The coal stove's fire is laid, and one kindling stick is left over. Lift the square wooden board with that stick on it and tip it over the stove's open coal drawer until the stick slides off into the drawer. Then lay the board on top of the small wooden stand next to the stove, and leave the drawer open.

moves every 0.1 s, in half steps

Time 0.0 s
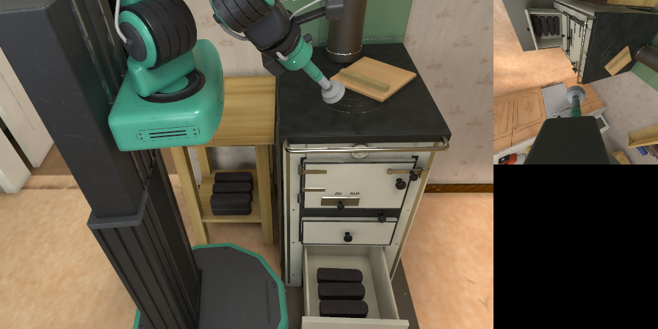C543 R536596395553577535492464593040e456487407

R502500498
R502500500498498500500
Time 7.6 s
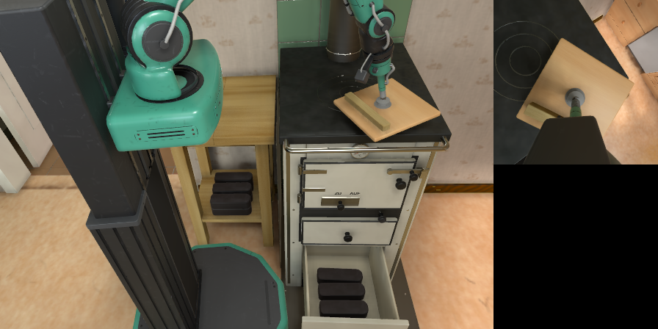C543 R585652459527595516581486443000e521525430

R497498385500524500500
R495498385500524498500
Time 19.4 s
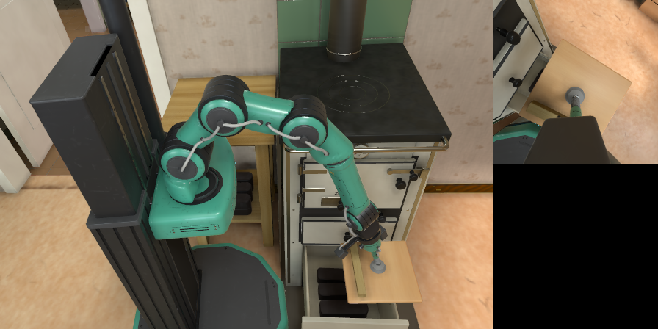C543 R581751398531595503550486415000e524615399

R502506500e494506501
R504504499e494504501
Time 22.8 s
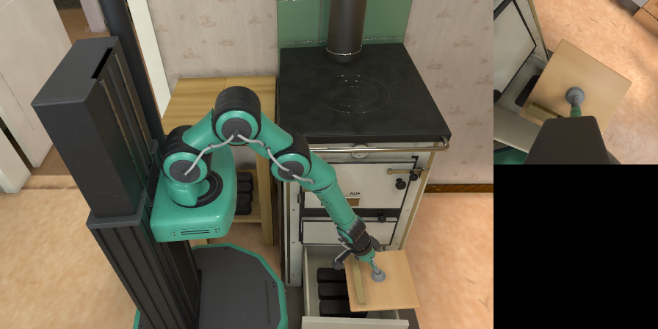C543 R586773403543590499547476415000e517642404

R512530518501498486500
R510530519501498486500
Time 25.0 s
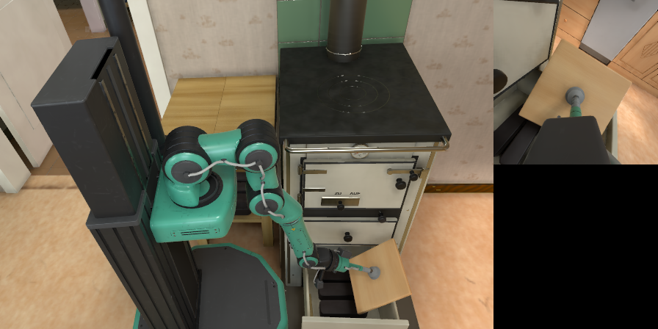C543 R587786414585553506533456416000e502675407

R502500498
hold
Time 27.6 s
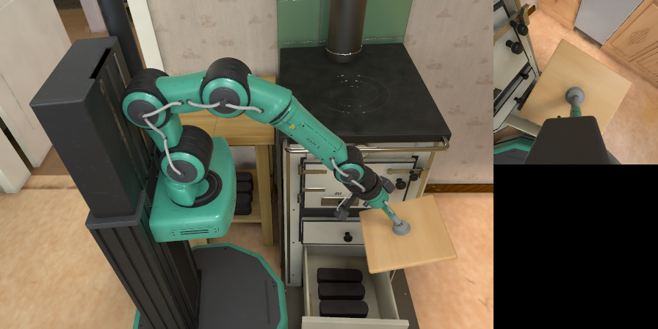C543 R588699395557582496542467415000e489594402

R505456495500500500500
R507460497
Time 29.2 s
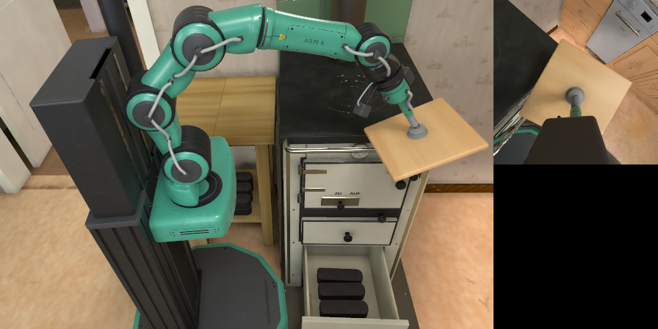C543 R592640421554584506559467426000e478570406

R479464628502472498500
R467474626504472499500
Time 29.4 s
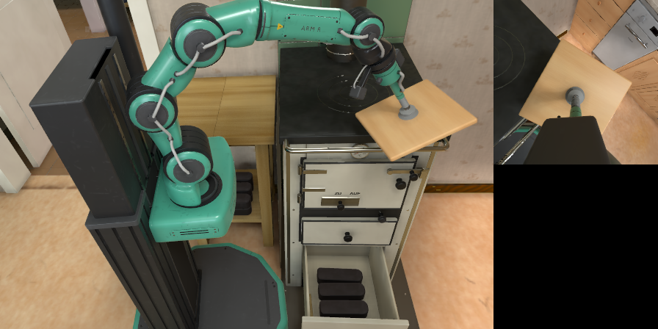C543 R590637435553584512566467433000e478569408

R452486623504472499500
R441492623502470500500
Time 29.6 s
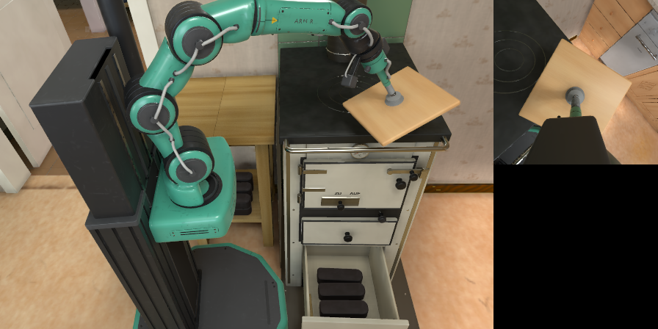C543 R584636448552584518573468439000e476569409

R438498625502470500500
R436498626502470500500
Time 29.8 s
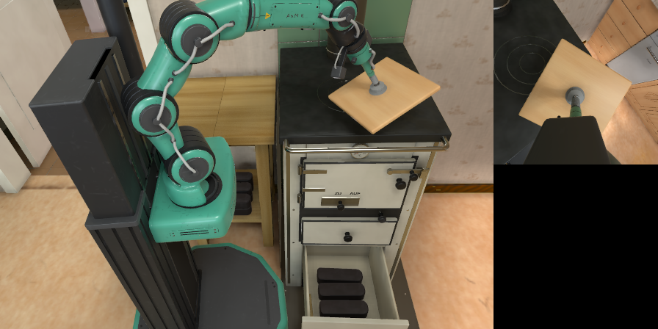C543 R577635461549584523579468447000e474568410

R436498626504470499500
R436498624504470499500
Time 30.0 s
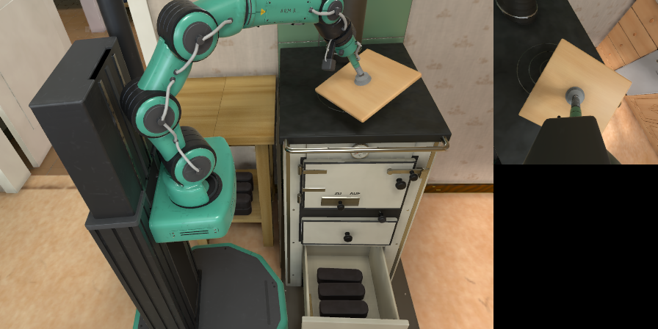C543 R570635475547584529584468456000e473568411

R431498621502470500500
R426500616502470502500
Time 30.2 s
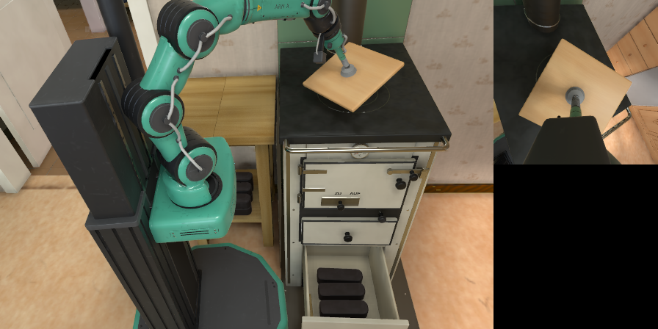C543 R565636484544584532587469463000e473568414

R414502607502472502500
R402506596500472502500
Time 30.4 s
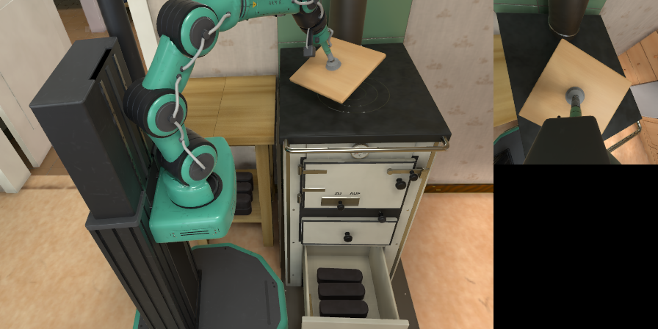C543 R553636498539584538592469474000e473568415

R389506584500470502500
R382506575498470502500
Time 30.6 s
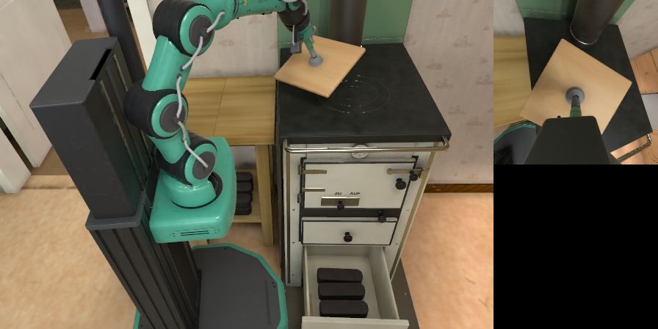C543 R541637506534585541594470484000e471568416

R379508571499470504500
R377510572499470504500
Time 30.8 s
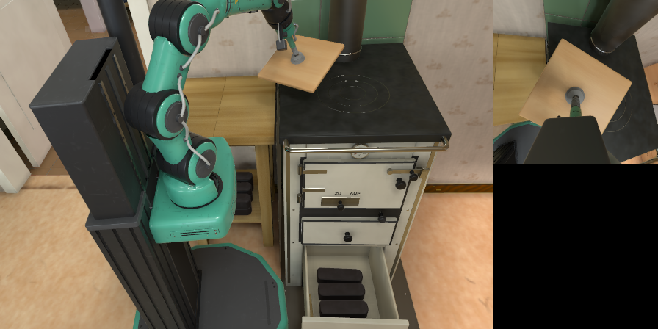C543 R531637512530585543595471492000e469568417

R377510570499470504500
R377510570498470502500
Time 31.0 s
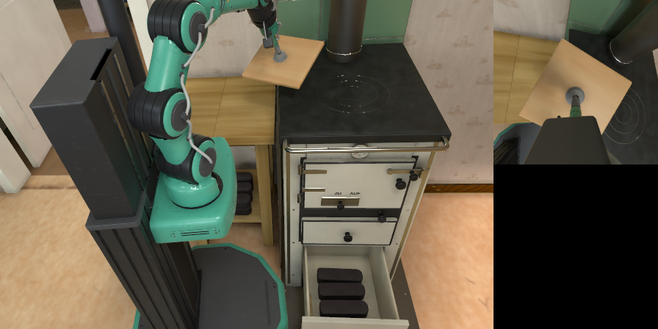C543 R515639521523586545596472505000e467568418

R380514567498470502500
R381520563498472502500
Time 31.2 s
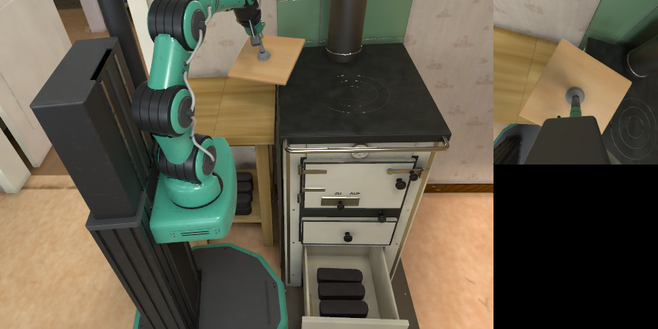C543 R502641527517587546595473515000e466568421

R384528554501474504500
R387536548501474504500
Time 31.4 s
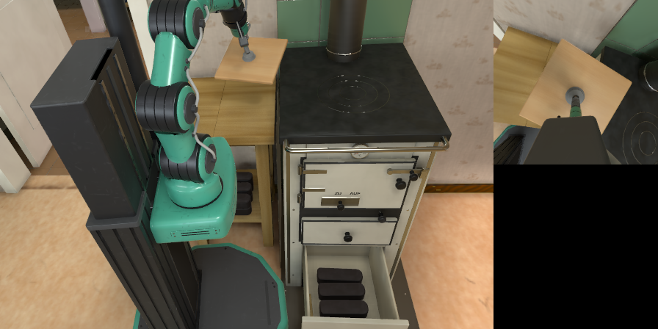C543 R490644533512587547594474524000e465569424

R390548541501474504500
R393552538501476504500
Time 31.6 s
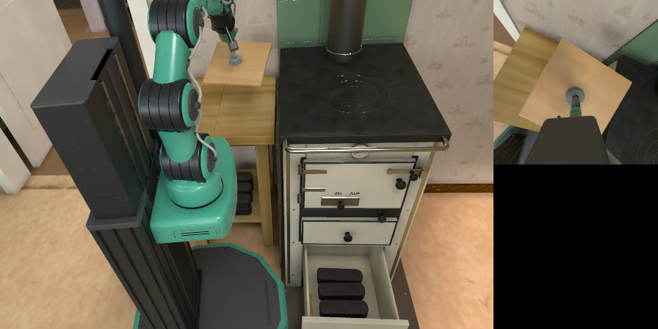C543 R478649537507588548591475533000e464570427

R396556534501478504500
R402560532498480502500
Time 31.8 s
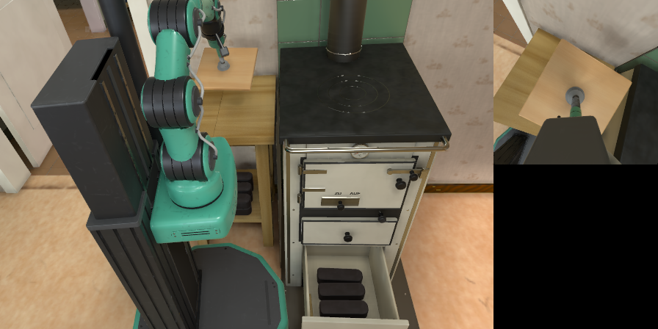C543 R467655540502588547589476540000e462572431

R420566531494482503500
R442574527491486504500
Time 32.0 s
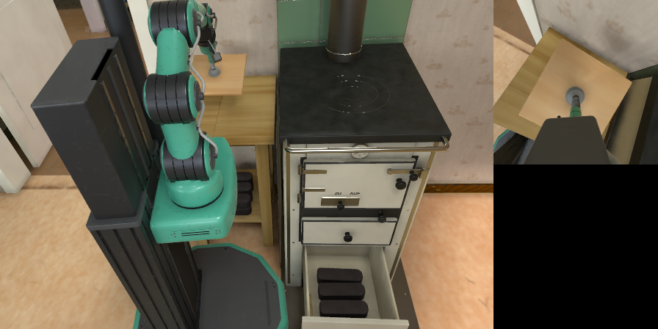C543 R459663543499590544586478546000e461575436

R468582522486492503500
R485588517482498501500
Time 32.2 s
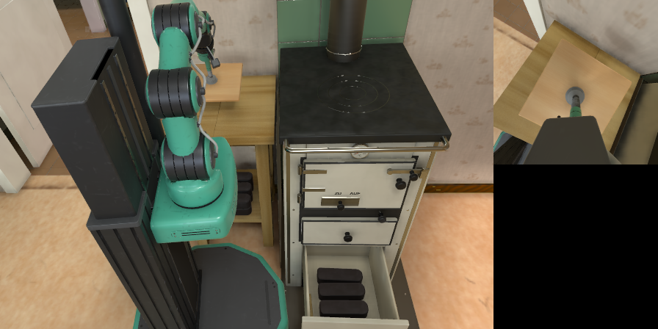C543 R456672545497592539585482549000e460578443

R494582513482500499500
R499574508482500499500
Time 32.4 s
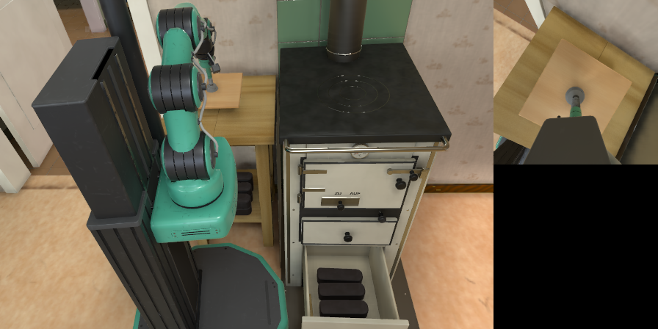C543 R456681546498595531585485550000e459583450

R501556506486500499500
R502540502490500500500
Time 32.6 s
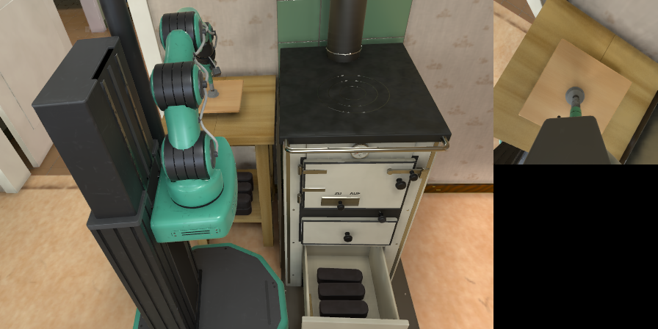C543 R456686547498596527585488551000e459587455

R502522502496500501500
R502510502
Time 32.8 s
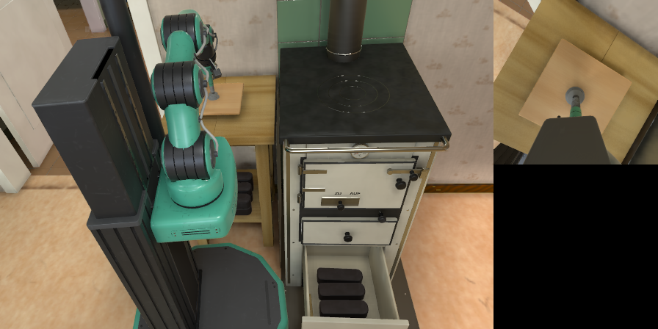C543 R456689547498597524585489551000e459589457

R502504502500500502500
Re501472516
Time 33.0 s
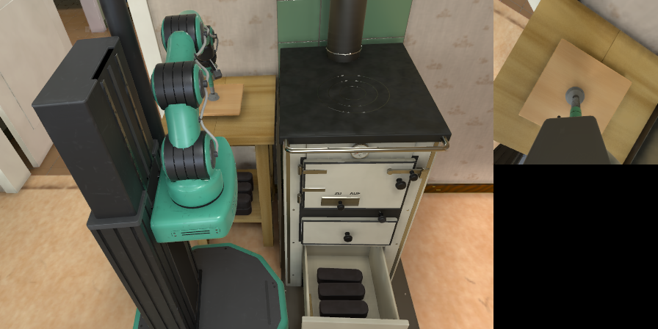C543 R456689546497597524585490551000e459590457

Re499472514
Re499470514
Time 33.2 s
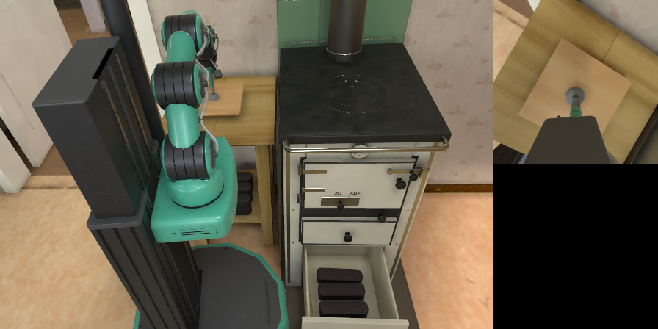C543 R456689547497597524585490551000e459590457

Re499470514
Re499470514
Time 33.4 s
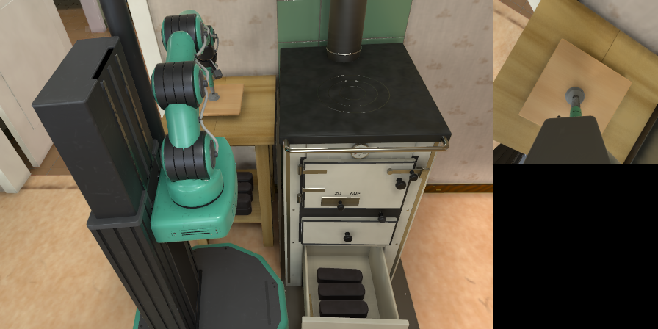C543 R456689547497597524585490551000e459590457

Re499470514
Re499470514
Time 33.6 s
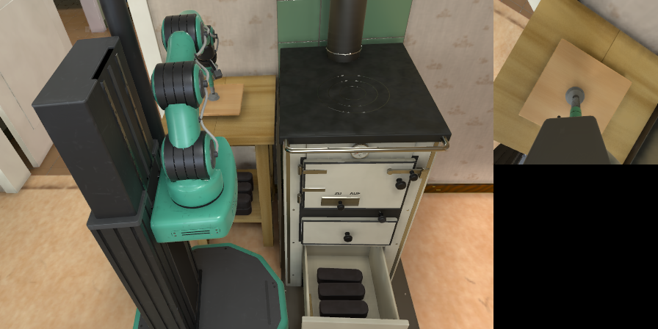C543 R456689547497597524585490551000e459590457

Re499470514
Re499470514
